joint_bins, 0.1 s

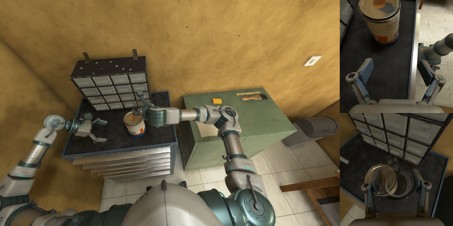R joints 84 18 -75 115 -140 80 63, 512 91 444, 71 41 -58, 50 -86 1, 66. L joints 40 69 -29 106 -65 80 -56, 440 290 362, 8 -70 -71, -99 -11 -1, 96. Torso joints 428. Base. Head -8 54. Camera 66 -6 992, 58 -8 -81, -14 -99 0

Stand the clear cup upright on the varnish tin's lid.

127 119 127 119 128 123 124 165 128 128 128 128 128 128 128 255 128 128 128 128 128 128
